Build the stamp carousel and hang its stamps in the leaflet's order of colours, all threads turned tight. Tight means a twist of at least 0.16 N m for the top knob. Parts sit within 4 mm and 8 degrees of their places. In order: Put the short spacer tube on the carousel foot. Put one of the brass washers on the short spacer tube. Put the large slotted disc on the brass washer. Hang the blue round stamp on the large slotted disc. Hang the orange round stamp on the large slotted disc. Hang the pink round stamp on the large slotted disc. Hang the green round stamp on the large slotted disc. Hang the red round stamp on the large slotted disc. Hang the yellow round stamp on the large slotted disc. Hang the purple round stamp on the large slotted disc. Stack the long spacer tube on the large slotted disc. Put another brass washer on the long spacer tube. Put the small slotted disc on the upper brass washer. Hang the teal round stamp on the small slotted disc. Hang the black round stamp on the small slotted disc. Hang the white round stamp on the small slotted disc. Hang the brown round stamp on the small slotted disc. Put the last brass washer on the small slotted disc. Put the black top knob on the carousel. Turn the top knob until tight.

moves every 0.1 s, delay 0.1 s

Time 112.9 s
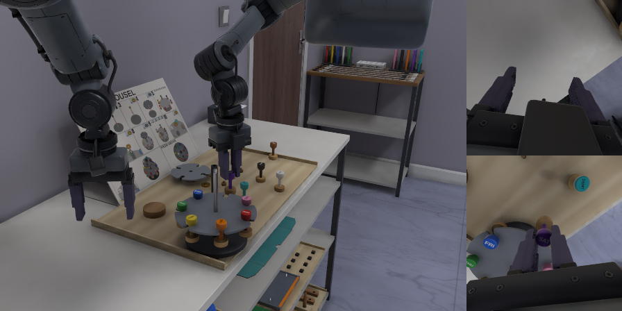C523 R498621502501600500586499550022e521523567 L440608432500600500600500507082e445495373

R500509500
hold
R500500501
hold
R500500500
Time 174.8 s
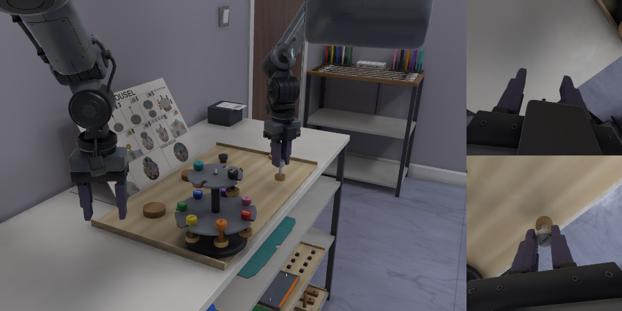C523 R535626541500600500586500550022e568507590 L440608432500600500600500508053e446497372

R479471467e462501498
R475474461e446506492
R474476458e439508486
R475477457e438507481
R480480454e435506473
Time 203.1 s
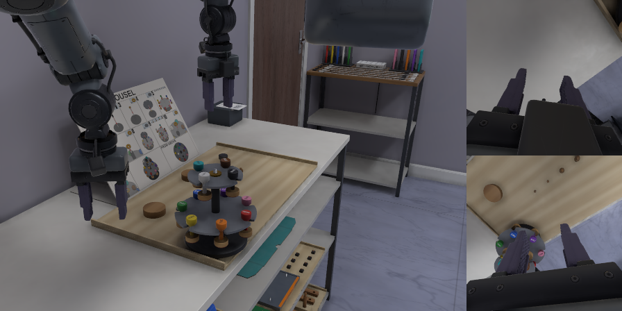C523 R491581526500600500578500563048e528480581 L440608432500600500600500508053e446497372

R501512553500487500500e534502514
R501516552501488500500
R500521551501488501500
R501525549500488500500e522518507
R501528547500489500500e516517505
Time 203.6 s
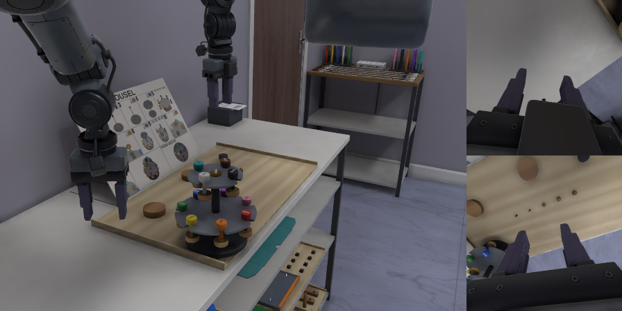C523 R492589555500600500561500579048e546483589 L440608432500600500600500508053e446497372

R501530546500489500500
R500530545501489501500e506515501 Le500500501
R501532544501490501500e502517500
R501536541500491501500
R500541535500491501500
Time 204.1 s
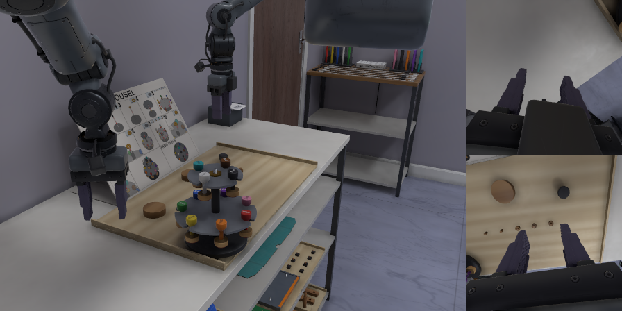C523 R492607583500600500542500591048e550494590 L440608432500600500600500508053e446497372

R500544526501493500500
R500545516501496500500
R499538508500498501500
R500526503
R499514500
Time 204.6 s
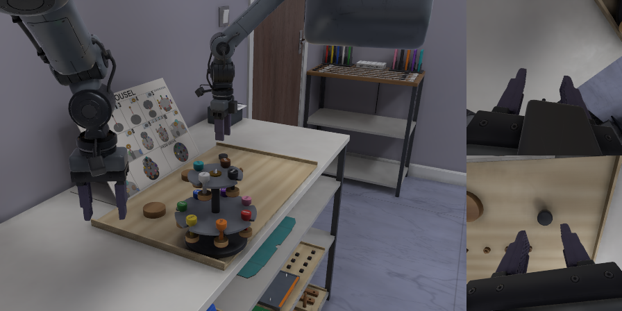C523 R493628593500600500534500594048e543504586 L440608432500600500600500508053e446497372

R499505499
hold
R500500500
hold
R500503500
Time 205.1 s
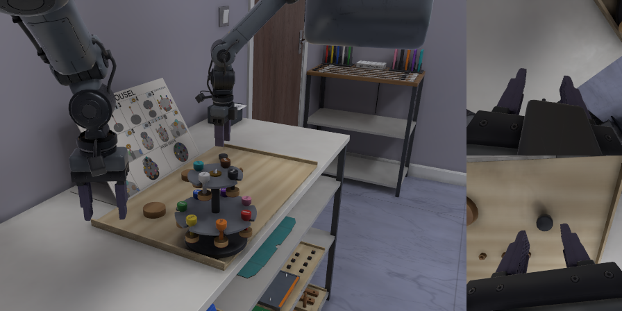C523 R492632593500600500534500594048e542506585 L440608432500600500600500508053e446497372

R500509500
R500517500
R500525500
R499525500
R500520500
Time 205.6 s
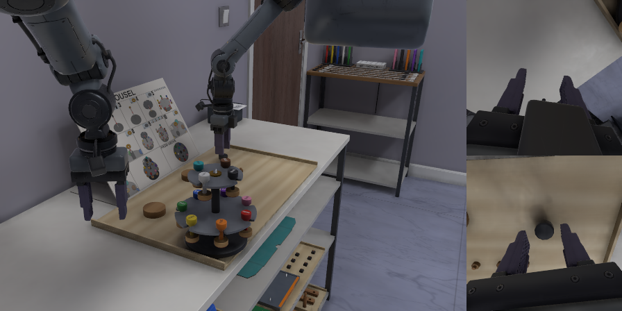C523 R492642593500600499534501594048e538513582 L440608432500600500600500508053e446497372

R500512500
hold
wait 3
R500500500500500500460
R500500501500500500460
R500500500500500500460
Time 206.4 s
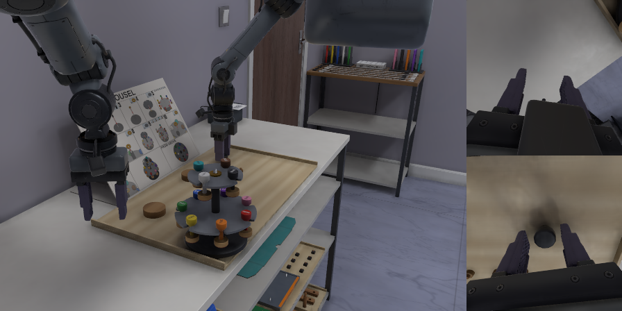C523 R492645593500600500534500594048e537516580 L440608432500600500600500508053e446497372

hold
R500500500500500500466
hold
hold
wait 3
R500494500
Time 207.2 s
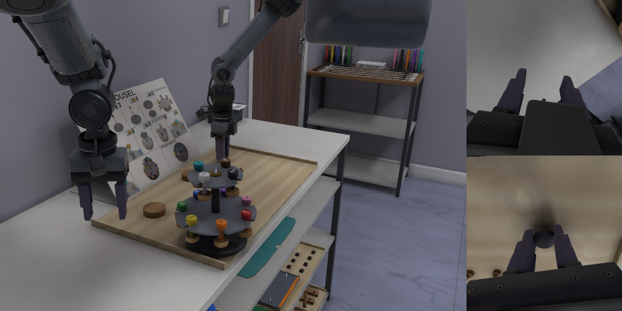C523 R492645594500600500534500594030e537516580 L440608432500600500600500508053e446497372

R500485500
R500471501
R500460499500499499500e512470513
R500453491500496499500e514466513
R500453481500491499500e519473512
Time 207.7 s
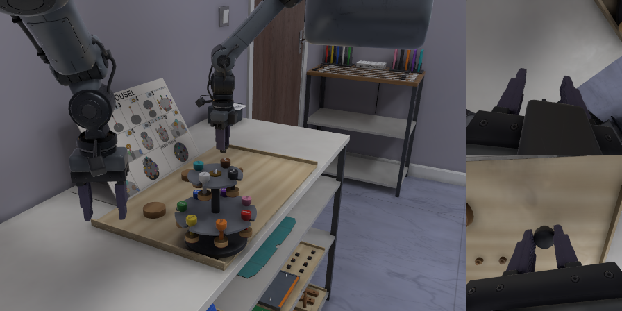C523 R492633593500600500533500594030e541507585 L440608432500600500600500508053e446497372

R500459469500485500500e519481509
R500465460499481500500
R498468456499479499500
R498470455500478499500
R499470454500477499500
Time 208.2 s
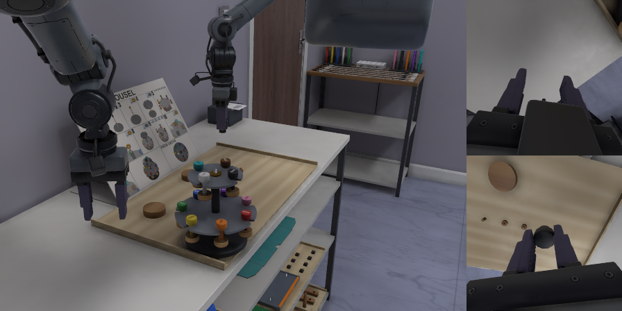C523 R492609574500600500501500600030e549494589 L440608432500600500600500508053e446497372

R500471454500478499500
R499473453500477500500
R499477451499476500500
R499481449499475499500e473491491
R499486448500475499500e465492487
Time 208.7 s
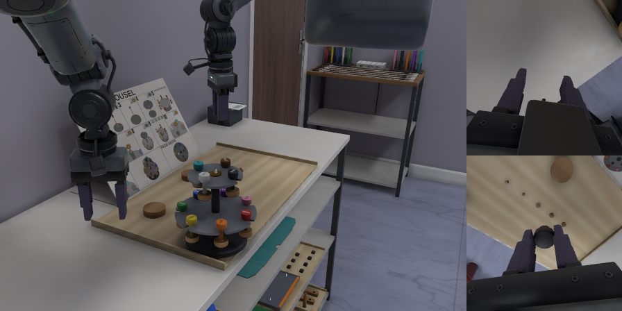C523 R492595548500600500457500591030e540488587 L440608432500600500600500508053e446497372

R499491447500475500500e463495484
R500495446500474500500e460499480
R499497445499473500500e458500476
R499499445499473499500
R499500446500474499500
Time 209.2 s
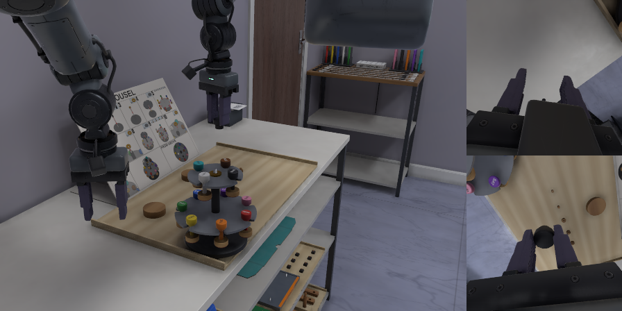C523 R491591518500600500419500559030e518487574 L440608432500600500600500508053e446497372

R499500446500474500500e457501462
R499500446499474500500e459497457
R499501447499474500500e463497454
R499503450500476500500
R499505457500479500500
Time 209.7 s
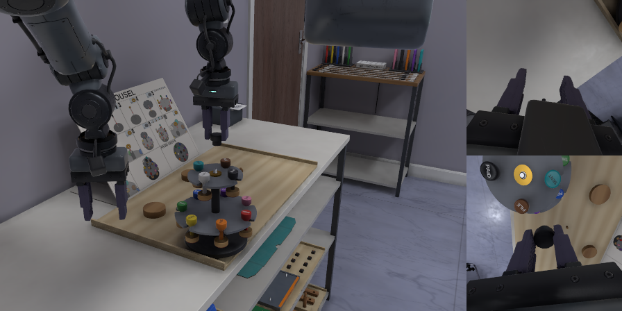C523 R491591491500600500401500517030e500487555 L440609432500600500600500508053e446497372

R499508472500486500500
R500509486499493500500
R500505495
R500501499
hold
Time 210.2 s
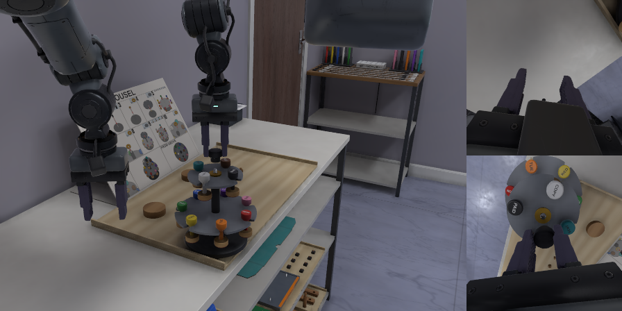C523 R491595478501600500400501494030e492490542 L440608432500600500600500508053e446497372

hold
R500503494
R500505488
R501505488
R501504493
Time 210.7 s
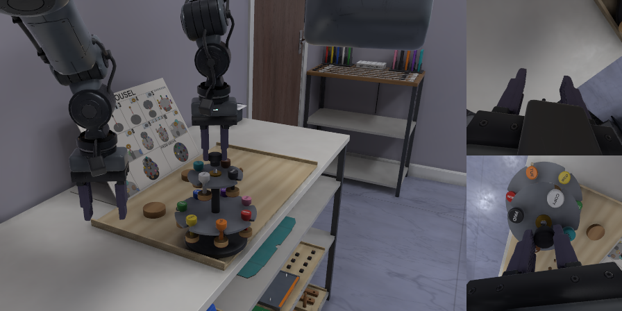C523 R491596474501600500400501494030e491492540 L440608432500600500600500508053e446497372

hold
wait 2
R499501500
R498502500
R499503500
R500503500
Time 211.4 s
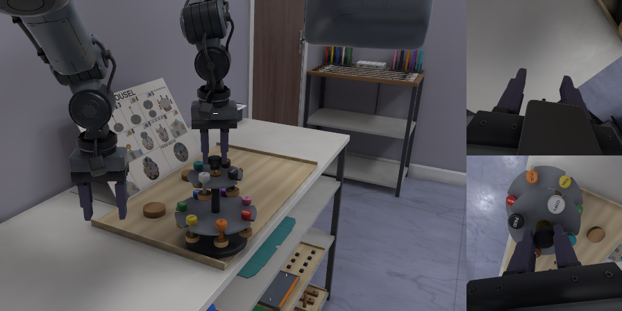C523 R491597473500600500400500495030e491493538 L440608432500600500600500508053e446497372

R501503500
R501504500
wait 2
R501502500
R502499500
R502500500
R500502500
R500503500
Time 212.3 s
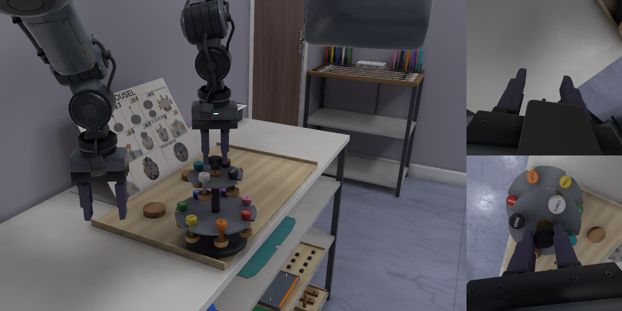C523 R491597473500600500400500495030e491493538 L440608432500600500600500508053e446497372

R500503500
R500502501501499500500
hold
hold
R500502501500516500500
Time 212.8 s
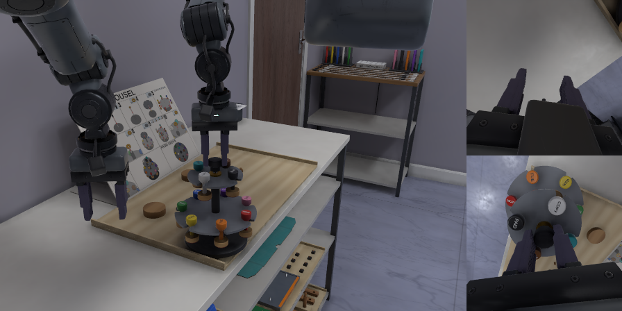C523 R491598473500600500400500494030e490494537 L440608432500600500600500508053e446497372

R500502501500533500500
R500502501501545500500
R501502501501551500500
R501502501500554500500
R501502501500555500500e500500499
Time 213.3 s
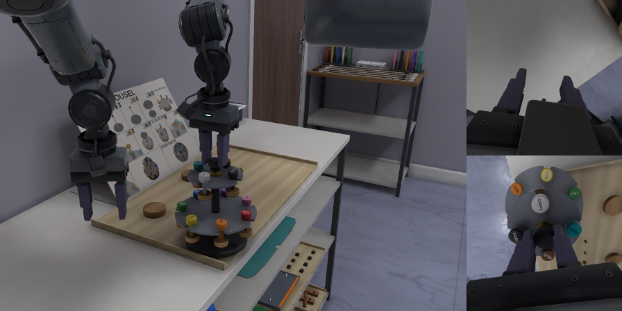C523 R491598473500600500421500561030e492500540 L440608432500600500600500508053e446497372

R502502500500555500500
R502502500500554500500e501504500
R502502500500555500500e499498497
R502502499500555499500
R502502499500555499500e499500497
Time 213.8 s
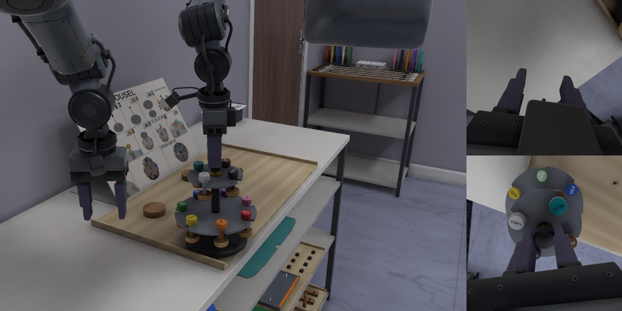C523 R490598473500600500502500600029e492499540 L440608433500600500600500508053e446497372

R502502499500555500500e499499498
R502502498500554500500
R502502498500554499500e499499498
R502502498500555499500
R501502497500554500500e500504499
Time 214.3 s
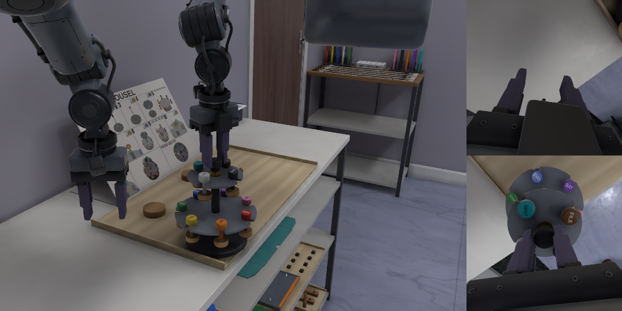C523 R491598474500600500587500550029e492499540 L440608433500600500600500508053e446497372

R501502497500555500500e498497498
R501502497499555500500
R500502497499554500500e500500500
R500502497499553500500e499497498
R500502497499548501500
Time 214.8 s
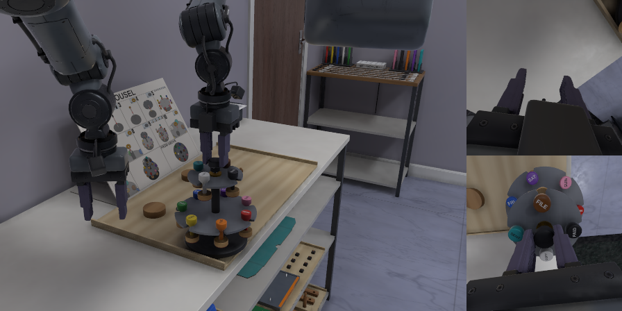C523 R491598474501600501582500443029e492498539 L440608433500600500600500508053e446497372

R499502498500539501500
R499502498500523500500
hold
hold
R500500500500500500500
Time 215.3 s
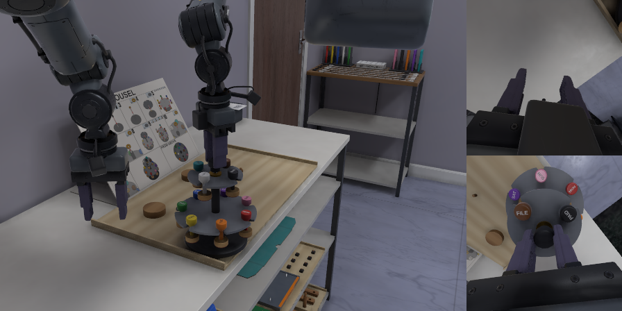C523 R491598474501600501548500412030e492501540 L440608433500600500600500508053e446497372

hold
hold
hold
R500500499500500500510
hold
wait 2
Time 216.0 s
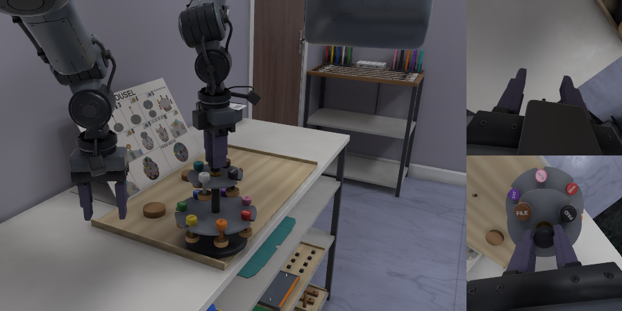C523 R491598474501600501548500412030e492501540 L440608433500600500600500508053e446497372

hold
hold
R499500501500499500500
R499501500500488501500
R499502500500474501500
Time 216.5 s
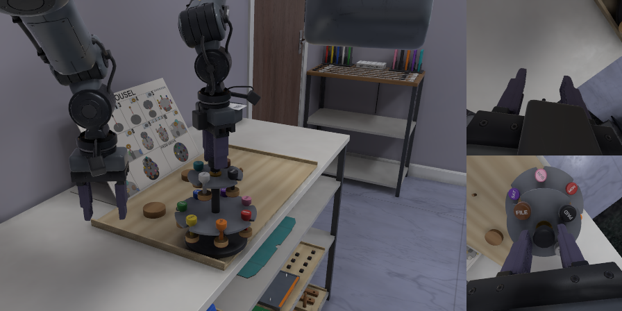C523 R491598473501600500551500414040e492501540 L440608432500600500600500508053e446497372

R500501499499461500500
R500500500500453500500e497489497
R500500500500450500500
R500500500500449499500e496486494
R500500500500449500500
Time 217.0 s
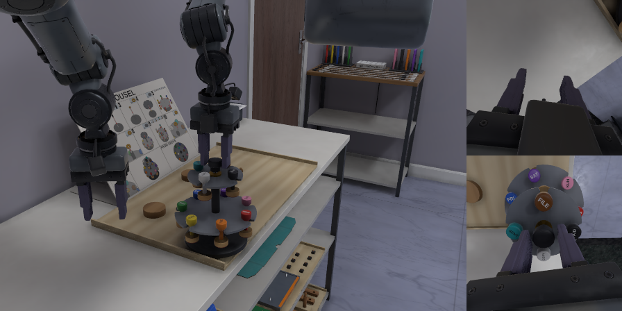C523 R491599473500600500599500487040e491495538 L440608432500600500600500508053e446497372

R500500500500448500500e496485493
R500500500500448500500
R500500500500449500500
R500500500500449500500e497486492
R500500500500449500500
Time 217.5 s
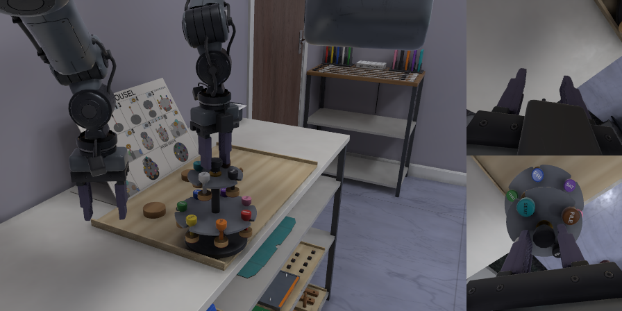C523 R491599473500600500573500568040e489489535 L440608432500600500600500508053e446497372

R500500500500449499500
R500500500500449499500e497485489
R499500500500449500500
R499500500499449500500
R501501500499449500500e499485488
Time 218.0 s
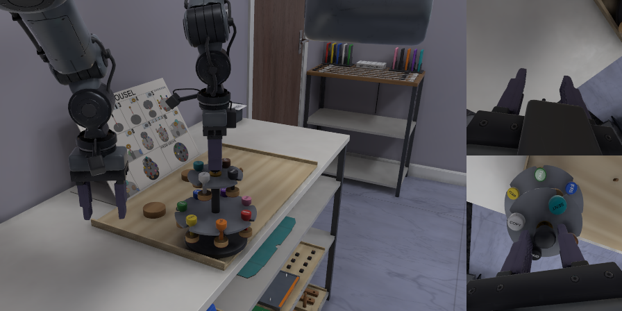C523 R491599473500600501485500599040e488481529 L440608432500600500600500508053e446496372

R501500500500448500500e499489490
R500499500500448500500e500497497
R499499500500449500500
R500500500500449500500e500500501
R500500499500449499500e500502501
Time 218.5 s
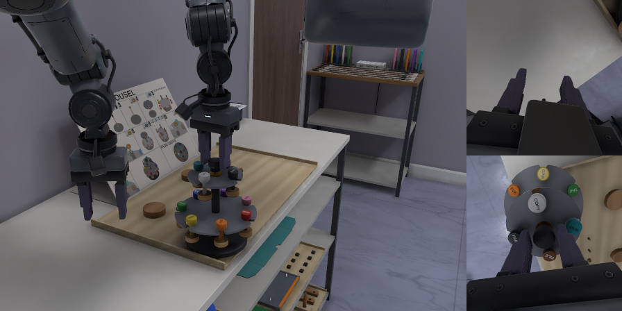C523 R491599473500600500409499542040e487476525 L440608432500600500600500508053e446497372

R500501500500449499500e500504503
R500500500500449500500
R500500500499449500500e501501502
R500500500500449500500e501501503
R501500501500454500500
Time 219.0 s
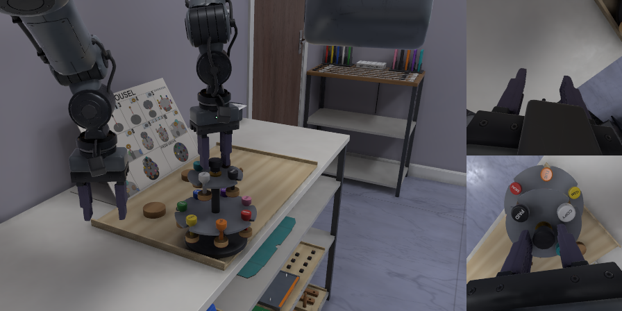C523 R491599473500600500414500449040e487477526 L440609432500600500600500508053e446497372

R500499500500461500500
R499500500500476500500
R500501500500491500500
hold
R500500500500500500461
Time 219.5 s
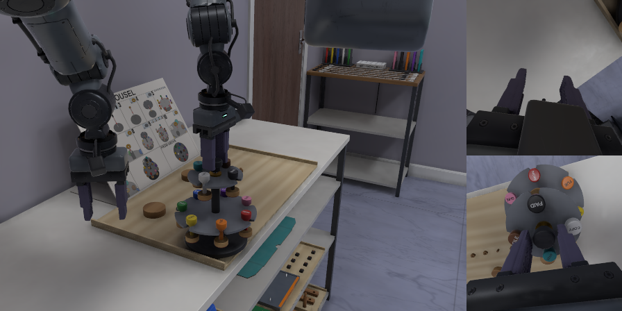C523 R491599473500600500448500415040e487475524 L440608432500600500600500508053e446498372

hold
hold
hold
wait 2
R500500500500501500500
R500500500500512500500
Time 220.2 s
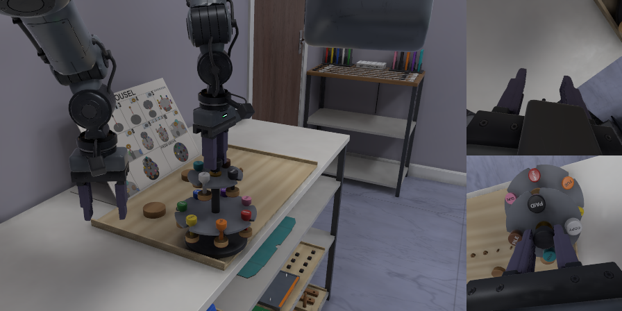C523 R491599473500600500448500415030e487475524 L440608432500600500600500508053e446498372

R500500500500527500500
R500500500500540500500
R500500500500547500500
R500500500500550500500e501512510
R500500500500551500500
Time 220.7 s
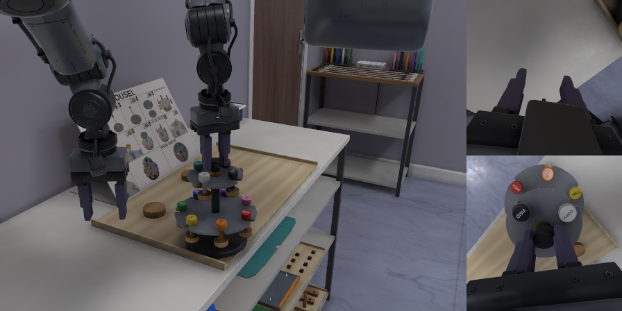C523 R491599473500600500404500473030e488481529 L440608432500600500600500508053e446497372

R500500500500552500500
R500500500500551500500
R500500500500551500500
R501500500500551500500e502512508
R501500500500551500500
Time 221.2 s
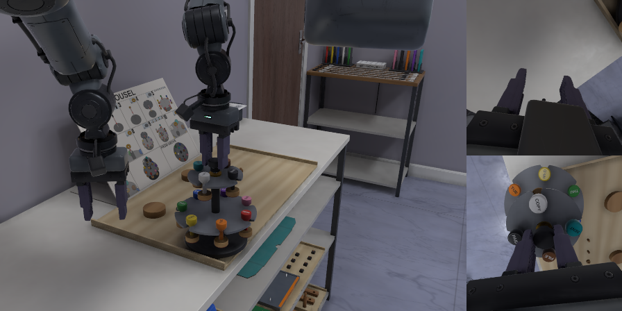C523 R491599473500600500424500565030e489488534 L440608432500600500600500508053e446497372

R501500500500551500500
R501500500500552500500
R501500500500552500500
R501500500500551500500e503511504
R501500500500551500500
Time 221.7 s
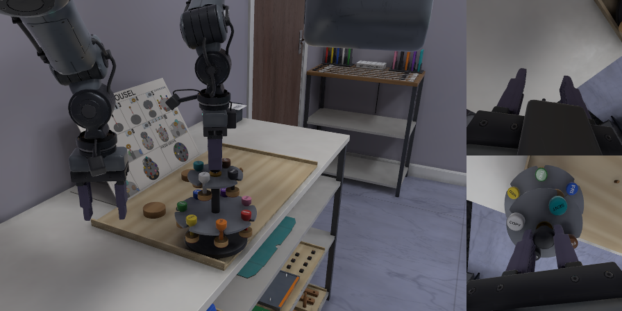C523 R491599473500600500502500600030e491495538 L440608432500600500600500508053e446497372

R501500499500551500500
R501500499500551500500
R501500499500551500500e500501499
R501500499500551500500e498495496
R501500499500552500500
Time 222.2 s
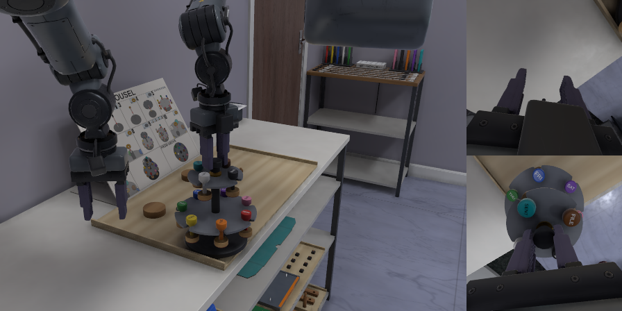C523 R491599473500600500589500546030e492499540 L440608433500600500600500508053e446497372

R501500499500551500500e500501500
R501500499500551500500e499498498
R501500499500551500500e500501500
R500500499500552500500e499498498
R500500499500551500500e499498498
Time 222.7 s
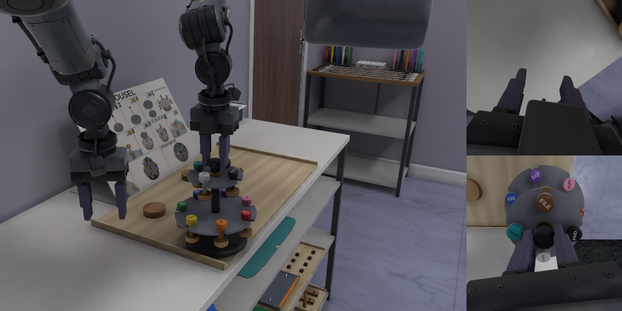C523 R491599473500600500588500452030e492500540 L440608433500600500600500508053e446497372

R500500499500546500500
R500500499500539500500
R500500499500525500500
hold
hold
